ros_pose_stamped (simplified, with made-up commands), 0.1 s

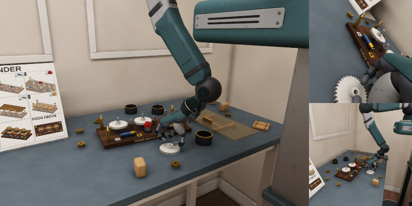R 299 120 18, 0 0 -100, 92 40 0, 15, tips 17 26 106, 17 68 108, 6 44 74. Base. Camera -250 527 385, 81 -50 -31, -53 -85 1
pose: {position: {x: 0.2993, y: 0.1201, z: 0.0184}, orientation: {x: 0.548, y: 0.836, z: -0.001, w: 0.001}}
gripper: {position: 0.0146}
thumb: {thumb_x: 0.0172, thumb_y: 0.0262, thumb_z: 0.1062}
index: {index_x: 0.0171, index_y: 0.0678, index_z: 0.1078}
middle: {middle_x: 0.0057, middle_y: 0.0438, middle_z: 0.0745}
base: {forward: 0.0000, left: 0.0000, turn_left: 0.000}

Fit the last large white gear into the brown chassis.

pose: {position: {x: 0.2984, y: 0.1214, z: 0.0053}, orientation: {x: 0.548, y: 0.836, z: 0.000, w: 0.000}}
gripper: {position: 0.0148}
thumb: {thumb_x: 0.0167, thumb_y: 0.0256, thumb_z: 0.1063}
index: {index_x: 0.0170, index_y: 0.0674, index_z: 0.1077}
middle: {middle_x: 0.0056, middle_y: 0.0440, middle_z: 0.0747}
